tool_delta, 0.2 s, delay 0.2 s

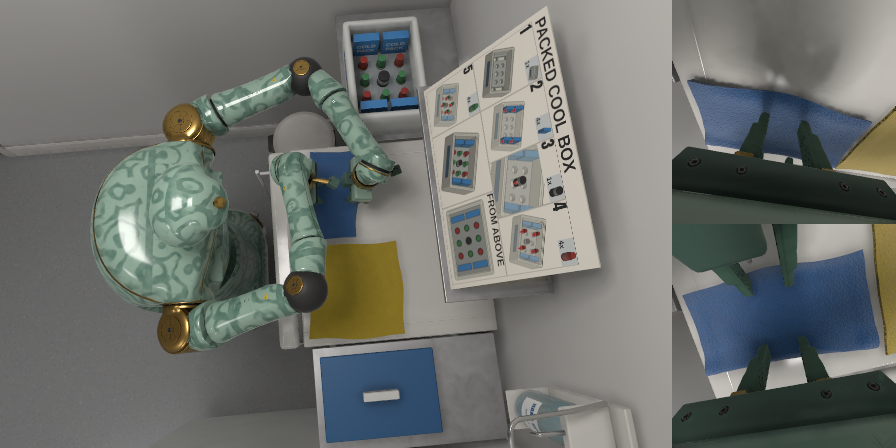R -49 1236 348, 27 96 1, 4 0 -100, 38. L 36 1236 353, -26 97 -1, 3 0 -100, 38. Base. Camera 1277, 0 98 21, 100 0 0

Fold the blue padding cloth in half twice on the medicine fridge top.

R501500512500500501500 L498502513501500501501
